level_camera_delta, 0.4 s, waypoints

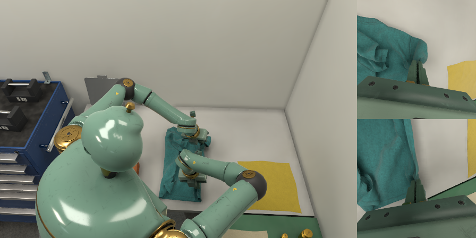R 72 1083 599, 23 97 3, 96 -22 -17, 2. L 99 1042 815, 35 89 28, 90 -24 -36, 3. Base. Camera 1131, -1 74 68, 100 1 0

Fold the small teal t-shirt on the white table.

R480500500499497489501 L460500500491489492497 B500500500
